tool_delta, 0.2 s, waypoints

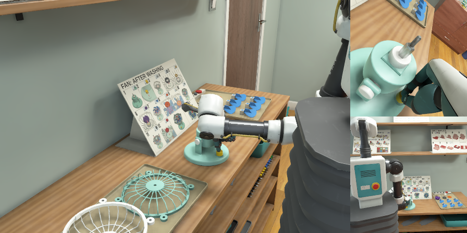R 144 574 1001, -1 100 1, 57 0 82, 0, tips 13 41 124, 19 50 125, 7 44 65, -9 40 58, -21 40 52. Base. Camera 627, -1 41 91, 100 2 0

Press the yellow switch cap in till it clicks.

R498501496500498500500t504513495i501486494m500501498r499502498l500501499 B500500500
